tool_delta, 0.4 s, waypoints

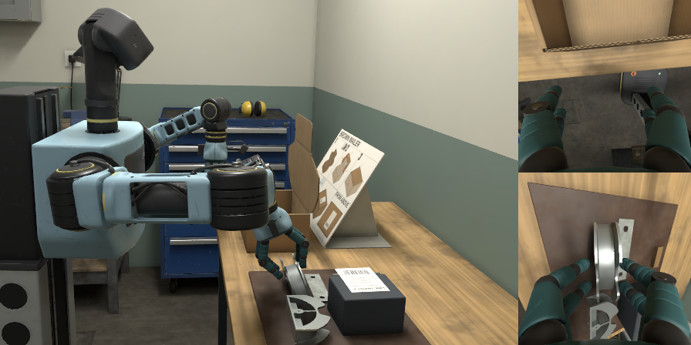R 76 467 1115, 40 92 5, 91 -40 13, 39, tips 19 -27 131, 19 28 131, -19 28 131, -19 -27 131. L -114 402 1510, 0 100 0, 2 0 -100, 112, tips 19 66 131, 19 -66 131, -19 -66 131, -19 66 131. Base. Camera 538, 1 23 97, 100 -3 0

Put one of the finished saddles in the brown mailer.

R501480497465500500499t500500500i500500500m500500500r500500500 L500500500500500500500
